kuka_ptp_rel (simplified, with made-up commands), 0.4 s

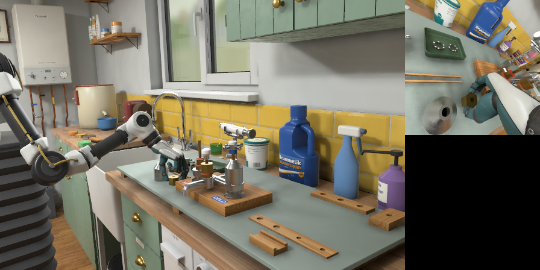R joints 12 22 99 -3 -84 43, 478 -419 62, 0 0 -100, 73 -69 0, 33, tips 15 22 125, 24 70 126, 6 70 125, -10 40 66, -22 39 60. Torso joints 455. Base. Camera -172 -1388 416, 62 76 -18, 77 -64 -4

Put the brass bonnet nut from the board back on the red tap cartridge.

PTP_REL {A1 0.11, A2 0.13, A3 0.28, A4 0.14, A5 -0.38, A6 -0.04}
GRIP(13.9)
SET_thumb({thumb_x 2.0, thumb_y 19.5, thumb_z -5.8})
SET_index({index_x -1.0, index_y -9.4, index_z -2.8})
SET_middle({middle_x 0.0, middle_y -8.3, middle_z -3.7})
SET_ring({ring_x 0.0, ring_y 0.1, ring_z -3.3})
SET_little({little_x 1.5, little_y 0.0, little_z -4.2})
